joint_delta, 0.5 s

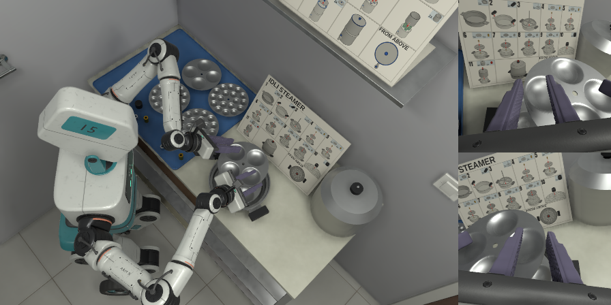R joints 119 41 -105 111 -106 40 70, 574 -27 1081, 66 52 -55, 41 -85 -33, 39. L joints 133 22 -109 123 -110 89 135, 508 110 1080, 81 21 -55, 43 -84 32, 39. Torso joints 289. Base. Camera 368 -603 2394, 8 46 -88, 100 -6 6

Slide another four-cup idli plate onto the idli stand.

R474483502503460484534499 L483513485517463486515499 B500500500
